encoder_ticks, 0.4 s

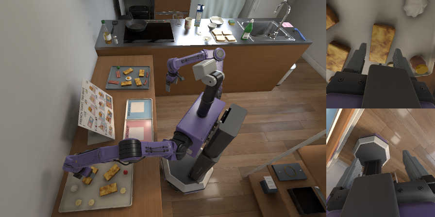R joints 151 53 54 123 -20 -105 91, 378 -191 183, 0 0 -100, 0 -100 0, 94. L joints 150 38 -28 77 4 -70 87, 443 617 51, 0 0 -100, 97 24 0, 61. Torso joints 574. Base. Camera -46 565 1044, 33 -50 -80, -82 -57 2
3764,2647,2668,3445,1821,848,3085,94,3753,2477,1730,2919,2088,1256,3042,61,574,0,0,2048

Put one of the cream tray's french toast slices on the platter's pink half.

3764,2647,2668,3445,1821,848,3085,94,3737,2485,1736,2917,2083,1273,3030,61,574,0,0,2048
